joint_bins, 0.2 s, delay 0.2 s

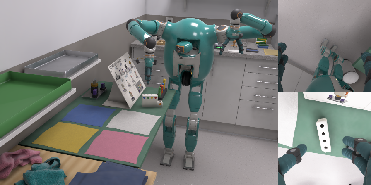R joints 104 51 -93 74 -76 77 30, 571 -195 181, 1 -1 -100, -98 -21 0, 62, tips 0 -40 145, 12 39 147, -12 38 146. L joints 79 88 -34 123 -66 109 0, 340 296 353, 0 0 -100, 50 -87 0, 126, tips 0 75 145, 12 -74 147, -12 -74 147. Torso joints 470. Base. Camera 2300 161 776, -91 -22 -36, -24 97 3

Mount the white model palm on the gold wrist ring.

124 124 127 128 124 122 126 126 128 128 128 128 128 128 128 128 128 128 128 128 128 128 128 128 255 128 128 128 128 128 128 128 128 128 128 128 128 128
